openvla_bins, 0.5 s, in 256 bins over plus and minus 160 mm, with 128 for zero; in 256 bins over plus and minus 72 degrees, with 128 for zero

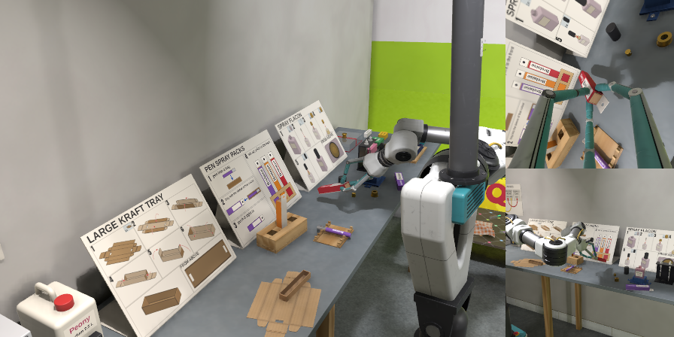R 328 53 1642, -48 41 78, 52 84 -12, 19, tips 0 -6 199, 18 10 200, -19 10 199. Base. Camera 1621, -5 -92 -39

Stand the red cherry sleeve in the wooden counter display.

84 135 38 113 138 108 6 128 128 128 127 129 128 128 128 128 128 128 128
